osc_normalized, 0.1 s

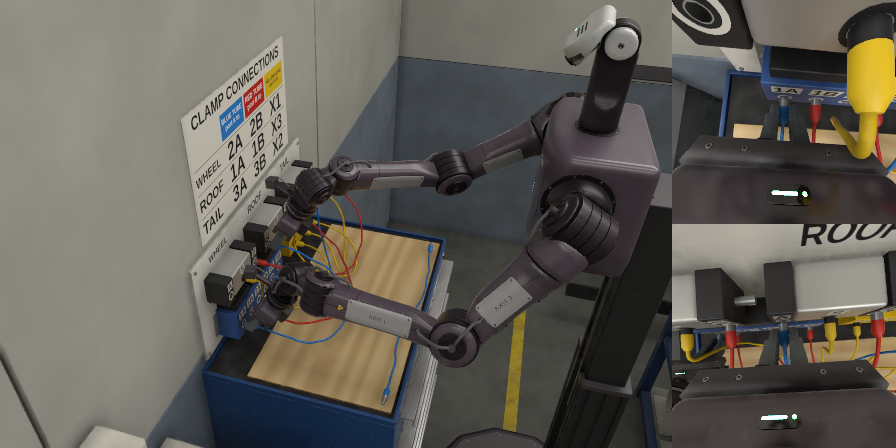R 706 66 205, 50 -1 -86, -2 -100 1, 13. L 708 228 83, 57 -1 -82, -2 -100 0, 13. Base. Camera 234 1130 1085, 23 -78 -58, -96 -29 0

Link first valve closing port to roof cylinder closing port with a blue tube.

[0.016, -0.002, -0.001, 0.000, 0.000, 0.000, 1.00, 0.016, 0.005, 0.000, 0.000, 0.000, 0.000, 1.00, -0.002, 0.000, 0.000]
